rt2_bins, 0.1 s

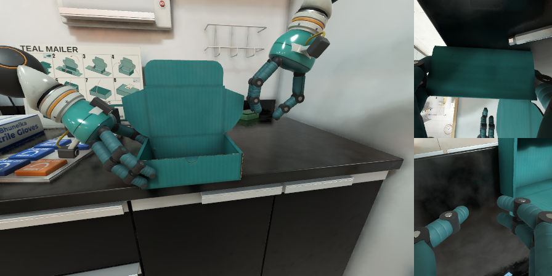R 553 -158 118, 2 33 -94, -3 94 33, 34, tips 0 -26 145, 12 25 147, -12 25 147. L 501 93 32, 8 -74 -67, 99 11 0, 107, tips 0 62 146, 12 -63 147, -12 -63 147. Base. Head -3 20. Camera 201 -6 182, 94 -5 -34, -6 -100 0

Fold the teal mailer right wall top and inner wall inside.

0 137 127 130 130 137 118 182 128 127 128 128 129 128 128 128 128 128 128 128 128 128 128 68 128 128 128 128 128 128 128 128 128 128 128 128 128 128
